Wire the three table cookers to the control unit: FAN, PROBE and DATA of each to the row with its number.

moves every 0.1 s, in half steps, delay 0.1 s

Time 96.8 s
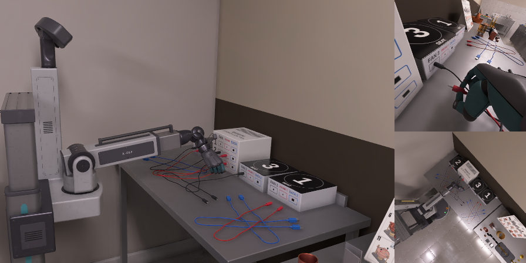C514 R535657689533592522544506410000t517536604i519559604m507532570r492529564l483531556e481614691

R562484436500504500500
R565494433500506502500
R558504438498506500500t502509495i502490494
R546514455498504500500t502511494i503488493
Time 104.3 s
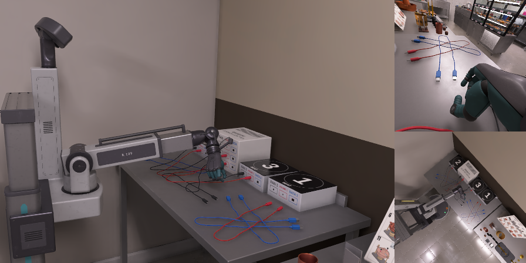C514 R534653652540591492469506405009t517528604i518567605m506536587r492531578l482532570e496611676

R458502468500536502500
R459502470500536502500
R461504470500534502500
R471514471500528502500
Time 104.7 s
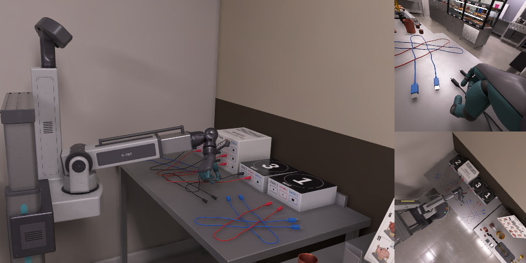C514 R525653645537591483447506415009t517528604i518567605m506536587r492531578l482532570e495611672

R483524477498520502500
R495526485498510502500
R504522491
R505512495
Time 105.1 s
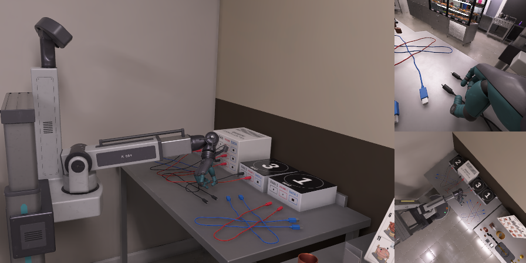C514 R519658639532592476432505427009t517528604i518567605m506536587r492531578l482532570e496615668

R502504498500500500500
R500502500
hold
hold
hold
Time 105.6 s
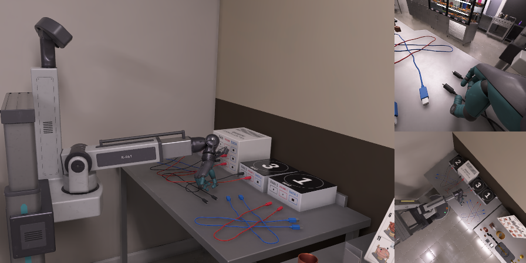C514 R520659639532592476432505427009t517528604i518567605m506536587r492531578l482532570e496617668

R505504497
R510508490500498500500
R517516482
R520522479502498500500
R515522485
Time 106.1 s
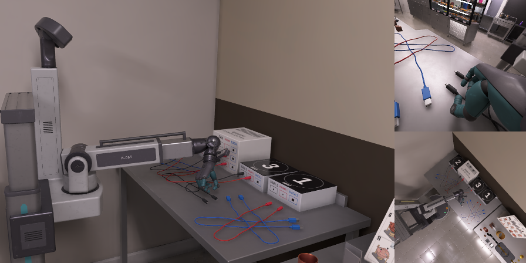C514 R521661637533592476433505426009t517528604i518567605m506536587r492531578l482532570e498618666

R508520490500498500500
R507520494
R505516495
R502508498
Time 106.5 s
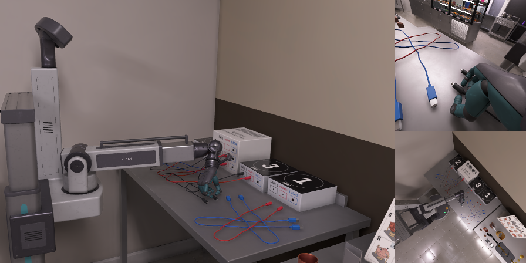C514 R524666634533592477434505425009t517528604i518567605m506536587r492531578l482532570e500622664

hold
hold
R502504502i499502501
R502506502t500502500i499499501
Rt500505500i500496501
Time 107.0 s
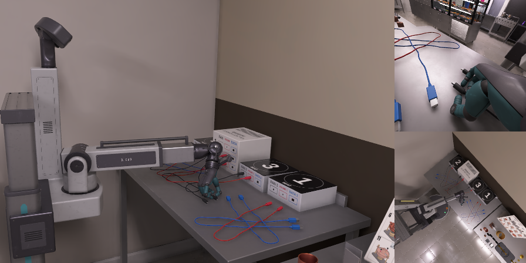C514 R524667633533592477434505425008t517528604i518566604m506536587r492531578l482532570e500623663

hold
Rt500504500i500496501
Ri500496500
Rt500502500i500496500
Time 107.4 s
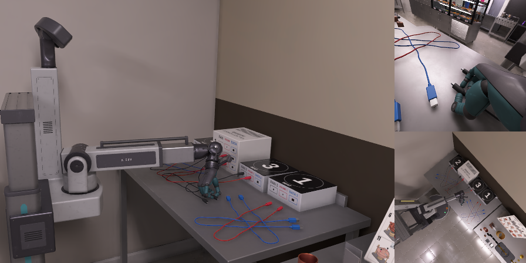C514 R524667634533592477434505425001t517532604i519561604m506536587r492531578l482532570e500623663

Rt500500498i500498499
Rt501507496i501493496m500499497r500499496l501499498
Rt502513492i503488492m500498496l501499496
Rt502515493i503487492m500498496r500499496l502499496
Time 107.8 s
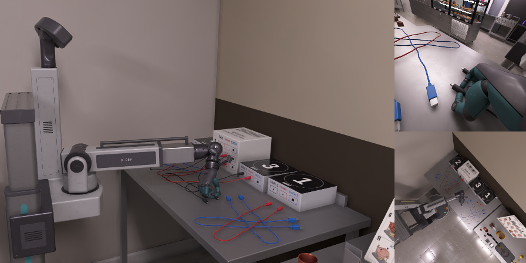C514 R524667634533592477434505425000t517534603i519558603m506535585r492531577l482532569e500623663

R502498500t501511495i502489494m500498496r500499496l502500496
R502490500t500506498i501494497m500498496r500499496l502500496
R500478500m500499496r500499496l501499496
R501464506500498500500t501505497i498493496m500499496r500499496l501499496
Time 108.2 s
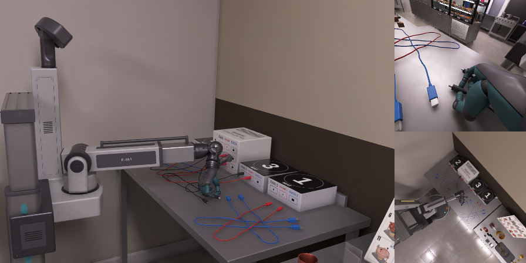C514 R524666634533592477434505425000t517536604i521559604m506533580r492530573l484531564e500622663

R501456514500494500500i501492496m501499496r500499496l500499496
R501452535500484500500m501499496r500499496
R500452555500476500500m500499496r500499496l500500498
R500456576500470500500m500500496r500499496l500501498
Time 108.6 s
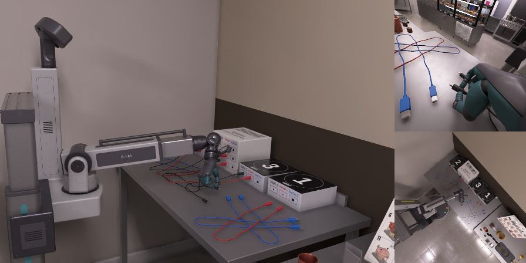C514 R524656639535592481440506420000t517536604i519559604m507532575r492529568l483530559e498614667

R500466588500466500500t501506497i501491495r500500496
R500472594500464498500t502507496i502489494m500500498
R500476594500464500500t502509494i502488492m500501498
R500476596500464500500t502511493i502487491m500501498r499501498
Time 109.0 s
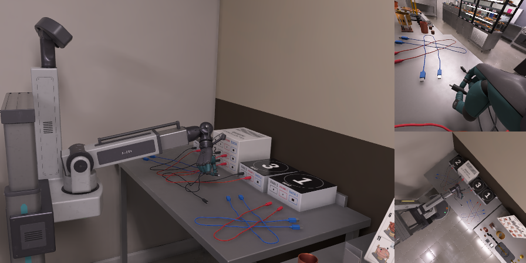C514 R524648659539592490463505407000t517536604i521559604m507532572r492528565l483531557e490608681

R500476596500464500500t502513492i500486490
R500478596502464500500t502511493i498488492m500500499
R500478596502464500500t503513492i500486491r500500498
R500476596502464500500t504514491i503485490
